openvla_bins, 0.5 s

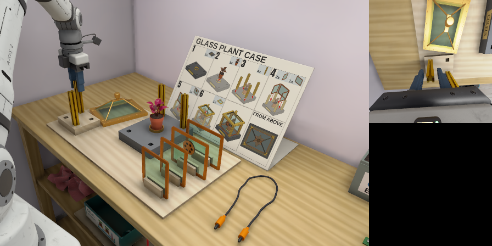R -367 -126 1049, -5 87 50, 73 37 -57, 34. Camera 563, 4 -87 -50

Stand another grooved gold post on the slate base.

127 132 130 128 128 128 0
